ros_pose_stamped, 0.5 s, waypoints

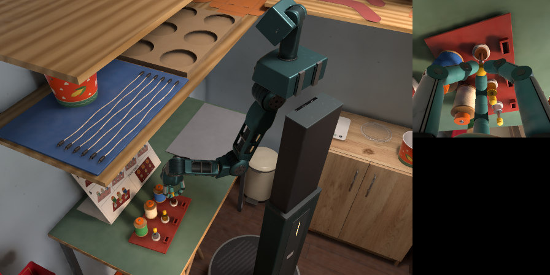R 276 327 965, 0 0 -100, -96 27 0, 10, tips 0 -13 151, 11 6 152, -12 7 152. Base. Camera -610 916 2223, 56 -50 -66, -66 -75 1
pose: {position: {x: 0.2765, y: 0.3270, z: 0.9649}, orientation: {x: -0.604, y: 0.797, z: 0.001, w: 0.002}}
gripper: {position: 0.0101}
thumb: {thumb_x: 0.0000, thumb_y: -0.0133, thumb_z: 0.1512}
index: {index_x: 0.0111, index_y: 0.0064, index_z: 0.1519}
middle: {middle_x: -0.0121, middle_y: 0.0070, middle_z: 0.1515}
base: {forward: 0.0000, left: 0.0000, turn_left: 0.000}

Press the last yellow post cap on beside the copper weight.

pose: {position: {x: 0.2766, y: 0.3273, z: 0.9559}, orientation: {x: -0.604, y: 0.797, z: 0.001, w: 0.002}}
gripper: {position: 0.0000}
thumb: {thumb_x: 0.0000, thumb_y: -0.0004, thumb_z: 0.1447}
index: {index_x: -0.0057, index_y: -0.0029, index_z: 0.1405}
middle: {middle_x: 0.0049, middle_y: -0.0040, middle_z: 0.1406}
